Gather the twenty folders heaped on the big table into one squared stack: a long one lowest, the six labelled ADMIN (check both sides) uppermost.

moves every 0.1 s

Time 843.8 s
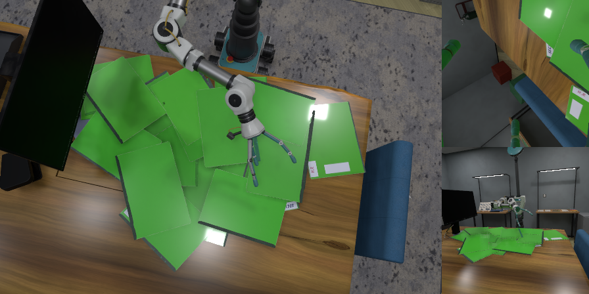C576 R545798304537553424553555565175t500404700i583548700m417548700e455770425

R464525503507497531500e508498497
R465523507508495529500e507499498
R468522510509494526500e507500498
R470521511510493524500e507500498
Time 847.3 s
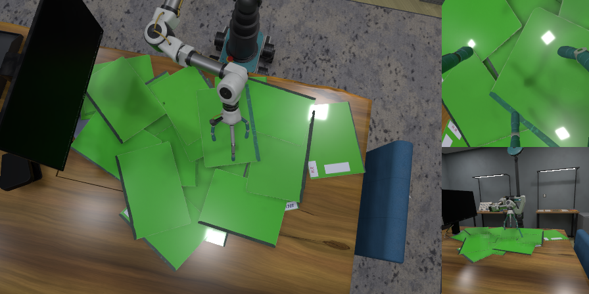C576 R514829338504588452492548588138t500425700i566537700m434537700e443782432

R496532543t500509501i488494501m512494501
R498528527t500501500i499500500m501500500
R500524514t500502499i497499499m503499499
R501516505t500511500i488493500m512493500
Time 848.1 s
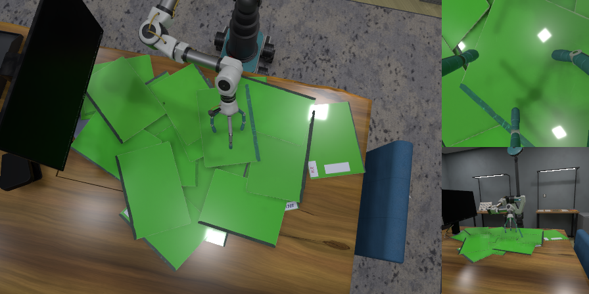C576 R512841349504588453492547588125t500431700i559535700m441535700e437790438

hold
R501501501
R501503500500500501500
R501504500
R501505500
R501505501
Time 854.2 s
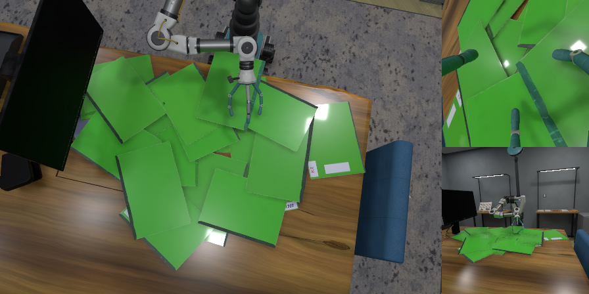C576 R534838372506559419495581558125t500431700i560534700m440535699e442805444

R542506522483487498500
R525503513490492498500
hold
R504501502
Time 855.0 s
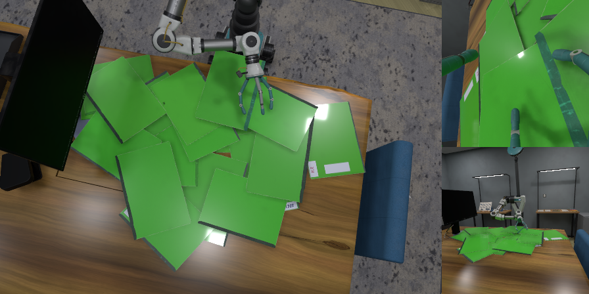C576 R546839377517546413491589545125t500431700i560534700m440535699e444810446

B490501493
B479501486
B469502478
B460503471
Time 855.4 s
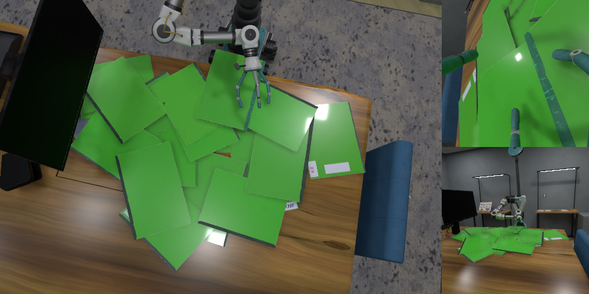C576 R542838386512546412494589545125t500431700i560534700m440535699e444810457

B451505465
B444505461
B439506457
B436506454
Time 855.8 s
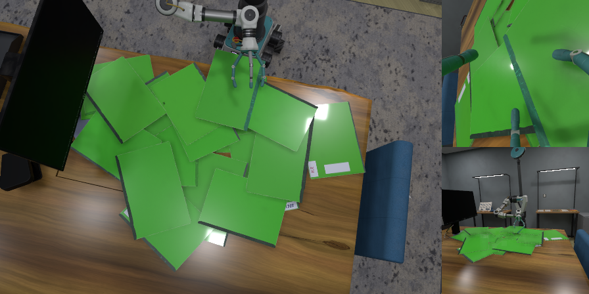C576 R534839410501546411499589546125t500431700i560534700m440535699e446810491

B434507453
B435506453
B437506454
B440506457
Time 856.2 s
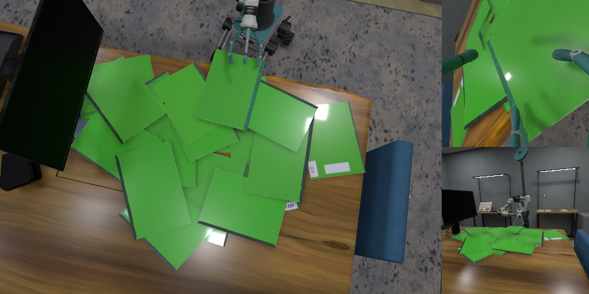C576 R530839438489546412506589545125t500431700i560534700m440535699e454810531

B445505461
B453504466
B461503472
B471502479
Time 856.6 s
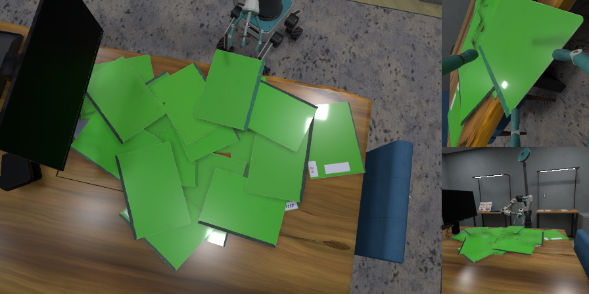C576 R530839458480546413510589545125t500431700i560534700m440535699e464810560

B481501486
B491501494
hold
hold
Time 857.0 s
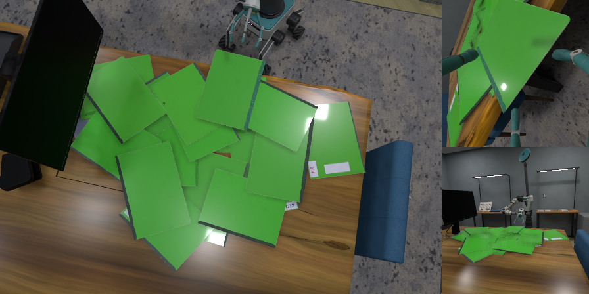C576 R530839461478546414511589544125t500431700i560534700m440535699e467810567

hold
hold
hold
hold
R501513499496501501500t500504500i497498500m504498500
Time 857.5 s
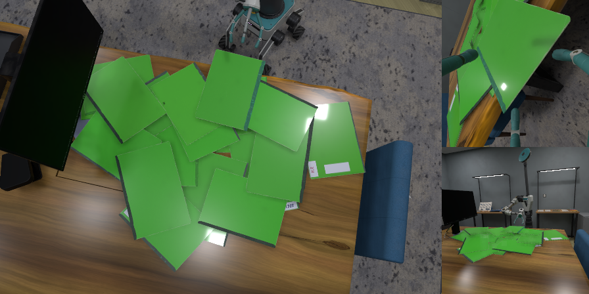C576 R530839461478546414511589544125t500431700i560534700m440535699e467810567

R501525498492501502500t500509500i492495500m509495500
R501537497489502503500t500511500i490494500m510494500
R500540495488502504500t500511500i490494500m510494500
R500534491490501503500t500511500i490494500m510494500
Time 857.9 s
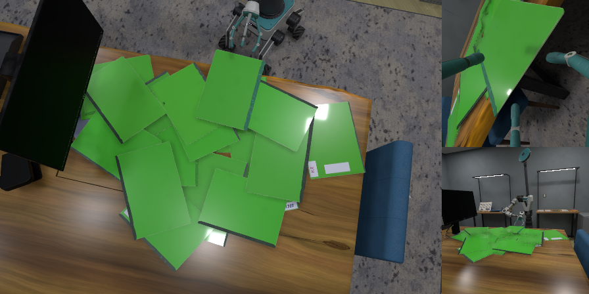C576 R529848460475536410509593535102t500442700i550529700m450529699e470816570

R498525485493500502500t500511500i490494500m511494500
R496513480496500501500t500512500i490494500m510494500
R495507478t500512500i490495500m510494500
R495502477t500509499i489494499m511494499
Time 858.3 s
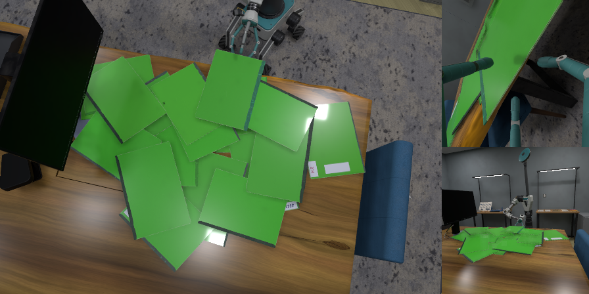C576 R528853454474530408508596529073t500457700i538521700m463521699e473818569

R495500478t500501500i499499500m501499500
R496497481t500504499i495497499m504497499e499491489
R497495485t500500501i501501500m498501500
R498492490t500501500
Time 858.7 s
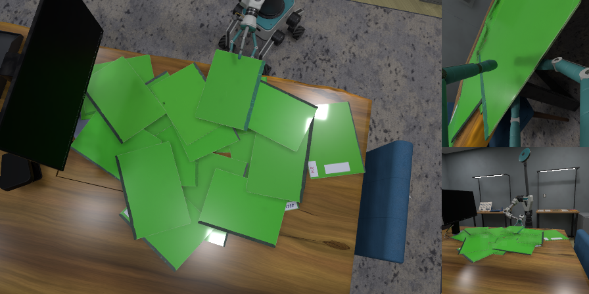C576 R526852447474529408508596528061t500463699i532518699m468518699e473816565

R500491495m498501501
R500493499
R501496500
hold
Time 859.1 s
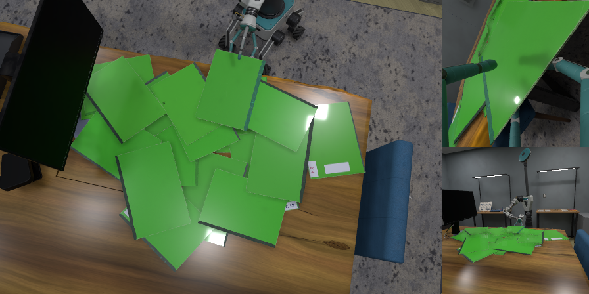C576 R526850446475530408508595529064t500462699i533519699m466519700e473815565

hold
hold
Rt500511502
Rt500520497
Rt500522495
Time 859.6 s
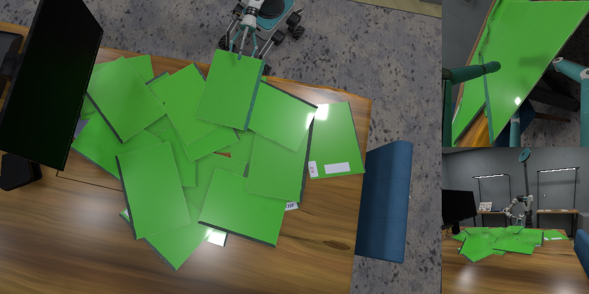C576 R526850446475530408508596529057t500472700i533520699m466519700e473815565

Rt500521494
Rt500520493
Rt500517495
Rt500516495
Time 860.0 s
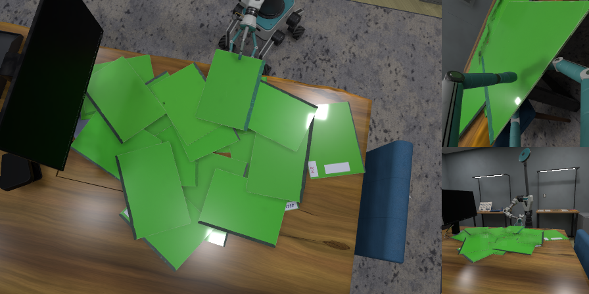C576 R526850446475530408508596529039t500499691i533520699m466519700e473815565

Rt500514496
Rt500514495
Rt500514495
Rt500514493
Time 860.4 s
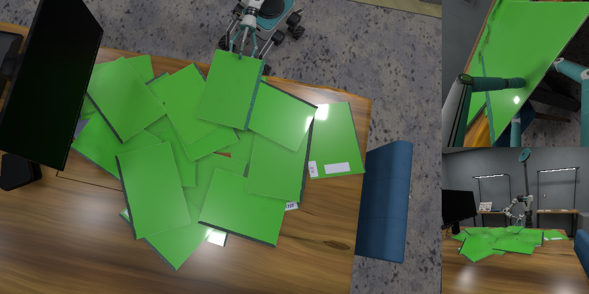C576 R526850446475530408508596528049t500513688i533522699m466522700e473815565

Rt500515492
Rt500517489
Rt500518488
R501497501500500500500t500518488
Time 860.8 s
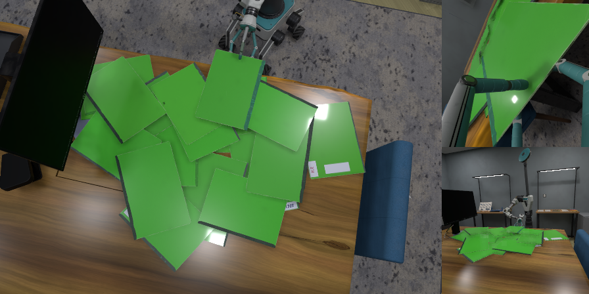C576 R526850446474529408508596528054t500517686i533525699m466525700e473815565

R501489501t500517488
R500478500498500500500
R500465499496500501500
R493457493493503496500
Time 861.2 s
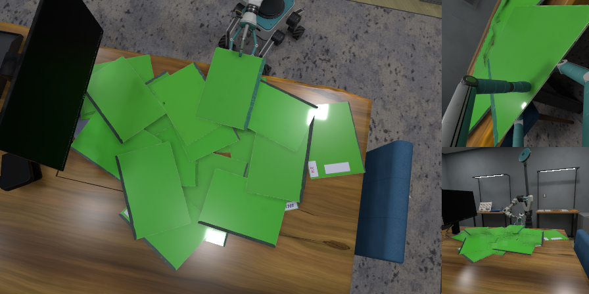C576 R525843446475527407508596526060t500521683i534528699m465527700e471814564

R482452483489508489500e496490495
R471451474486513481500
R464453469484515476500
R463457469484515474500
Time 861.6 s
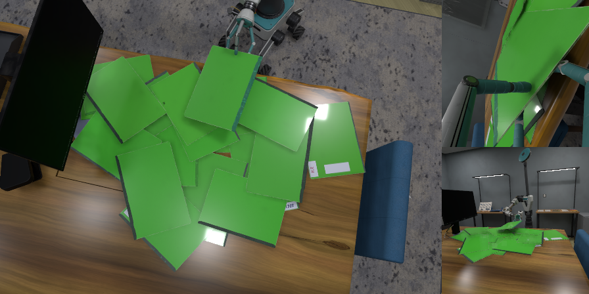C576 R517827438468520408527595511061t500521683i534529699m465529700e471812563

R466462472483514473500
R470467475483513472500
R474471478482511471500e511507494
R477474480482511471500e512507494
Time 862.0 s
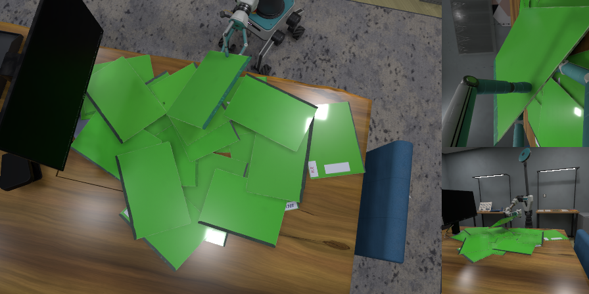C576 R505814429459515410557581488061t500522683i534529699m466529700e475814561

R479476482481510471500
R481478483481509470500
R482480485481509470500
R483481485480508470500
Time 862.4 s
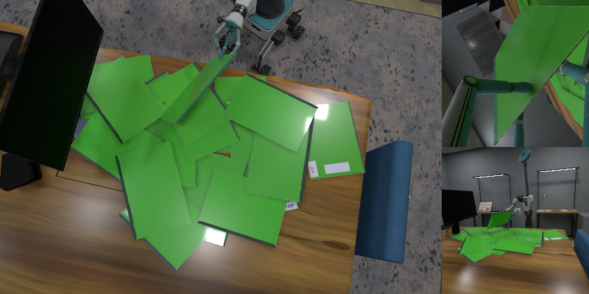C576 R497806423454512412579551466061t500522682i534529699m466528700e480817559

R484482486480508471500
R485482486480507471500e518506492
R485482486480507471500e518505490
R486483487481507473500e517503490
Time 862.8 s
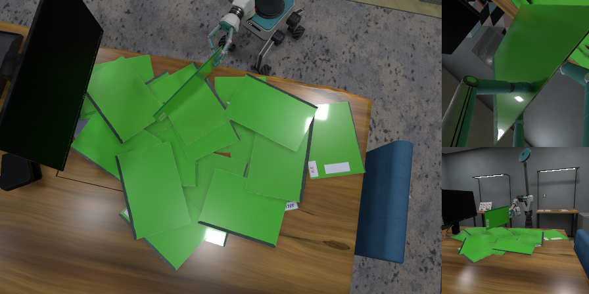C576 R491800418450509414586512451061t500522682i534529699m466528700e487820557

R488486489482506476500
R491489492486504483500
R495494496492502490500
hold
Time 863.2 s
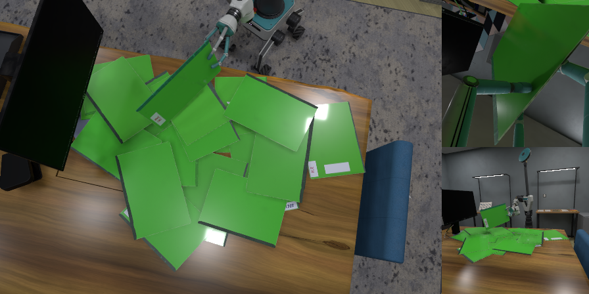C576 R487795415447507415583484447061t500522682i534529699m466528700e492822554

hold
R501500500499500501500
R502500500
hold
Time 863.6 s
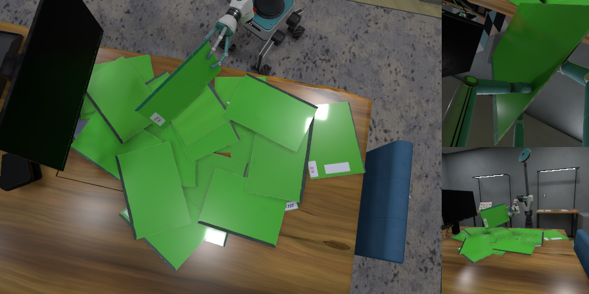C576 R487795415447507415583483447061t500522682i534529699m466528700e492822554

R501501500500500502500
R500504501505501508500
R499507502510502515500
R498509503516502522500
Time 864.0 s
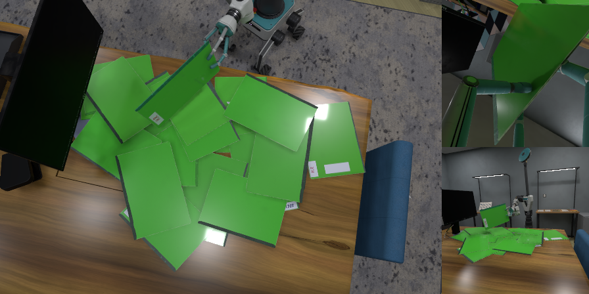C576 R487796416446508416583491446061t500522682i534529699m466528700e491821554

R497511503519502526500
R496512503521503528500
R497513503522503528500e489484492
R497512503522502528500
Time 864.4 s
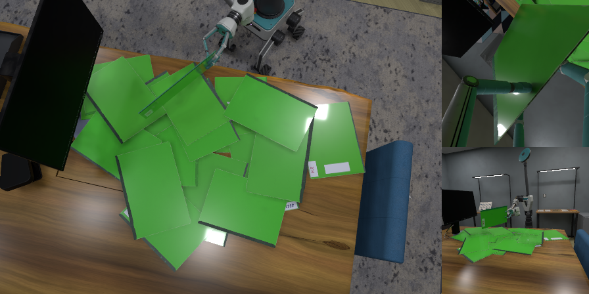C576 R485800417441509420579530446061t500522682i534529699m466528700e488817552

R496512503523502528500
R496513503523502527500
R496512503524502527500
R497513503525501526500
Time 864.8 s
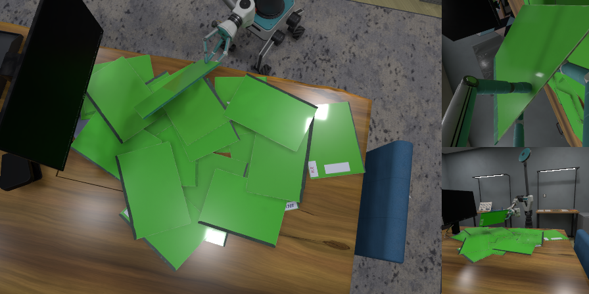C576 R483805418436511424562566457061t500522682i534529699m466529700e485813550

R496512503525501526500
R496513503525501525500e494483491
R496513503525501525500
R496514503526502524500
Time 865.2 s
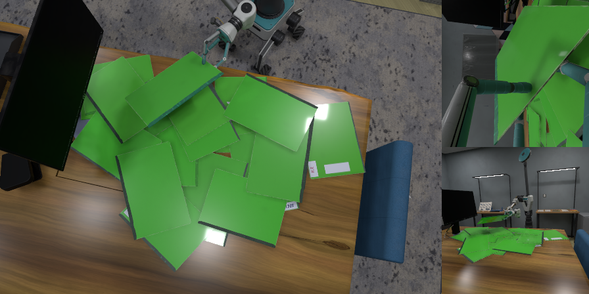C576 R481809419432513428538590480062t500522682i534529699m466529700e483808548

R494517504526503522500
R491525506524507517500
R488533508521511512500
R488535508514514505500
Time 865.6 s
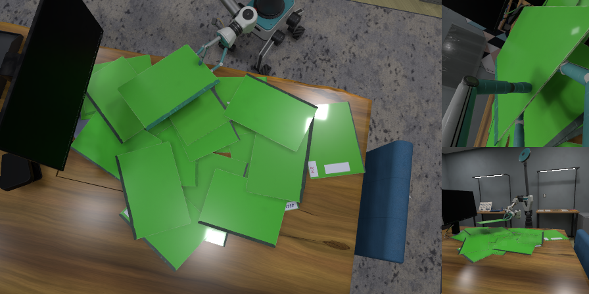C576 R477817421424517438517598506062t500522682i534529699m466529700e486805544

R490531507508513501500
R494520505503509499500
R497510503
hold
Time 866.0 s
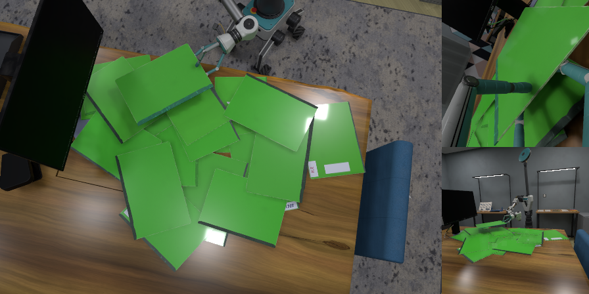C576 R473825424417521448518598511062t500522682i534530699m466529700e492807542

hold
R502500500500500501500
hold
B501501501
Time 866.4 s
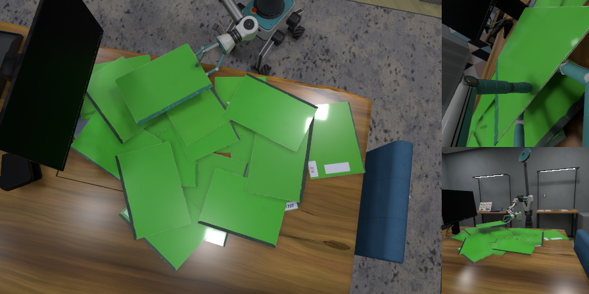C576 R473826424417521449518598511062t500522682i534530699m466529700e492807541

B504505503
B509510505
B514516508
B519521511
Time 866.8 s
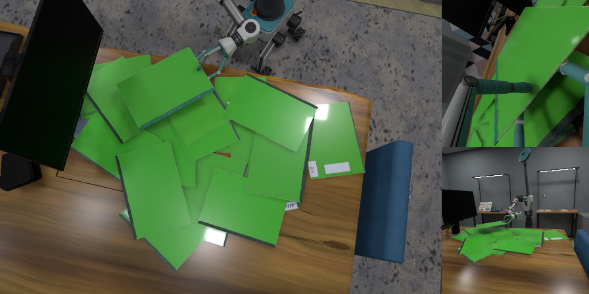C576 R476825417418521447518598511062t500522682i534530699m466529700e494807535

B523526513
B527530516
B530534518
B533538521
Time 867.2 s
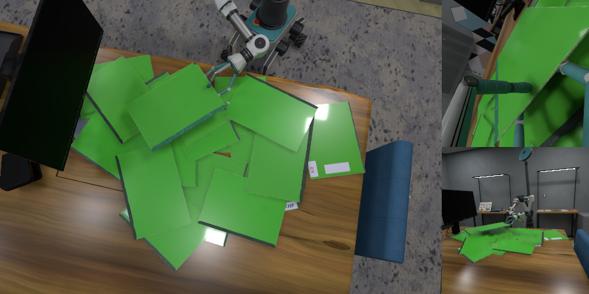C576 R488825395420521443517598513062t500522682i534530699m466529700e500807513

B537542523
B540545524
B542548525
B543550527
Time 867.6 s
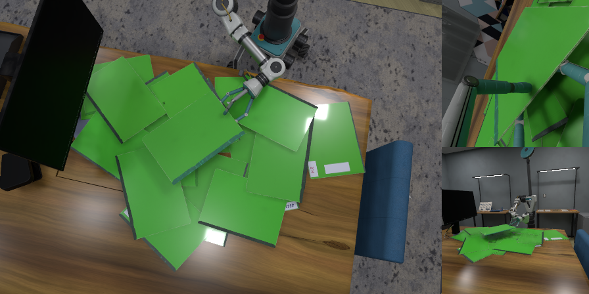C576 R507825363425521438516598514062t500522682i534530699m466529700e511807482

R501500501 B545552528
B546553528
B546553528
B546553529
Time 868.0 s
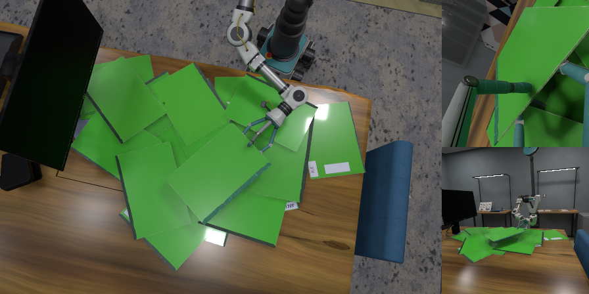C576 R533826327430521432515598515062t500522682i534530699m466529700e526807446

B546553529
B545553528
B544551527
B543549526
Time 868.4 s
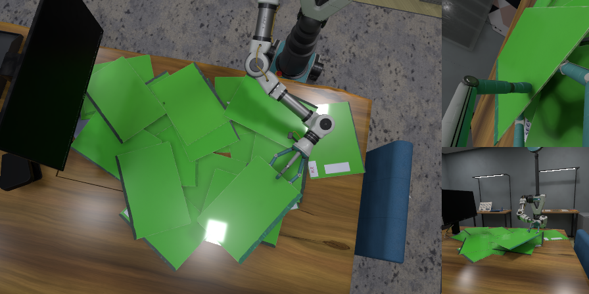C576 R562826294436521426513598516062t500522682i534530699m466529700e544807412

B540546524
B537543523
B535539521
B532535519
